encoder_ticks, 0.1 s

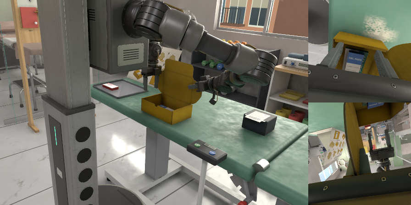R joints 62 47 -92 95 -18 29 50, 501 -110 167, 1 94 -34, -100 1 0, 2. L joints 91 13 -115 113 -67 -8 97, 421 107 123, 0 0 -100, 100 -1 0, 69. Torso joints 725. Base. Camera -526 -882 564, 66 66 -36, 72 -69 5
2748,2579,1004,3134,1840,2383,2615,2,3084,2197,739,3333,1289,1953,3155,69,725,0,0,2048

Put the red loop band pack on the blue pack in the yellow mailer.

2748,2578,1003,3133,1839,2383,2614,0,3089,2309,720,3386,1295,1928,3093,72,726,0,0,2048
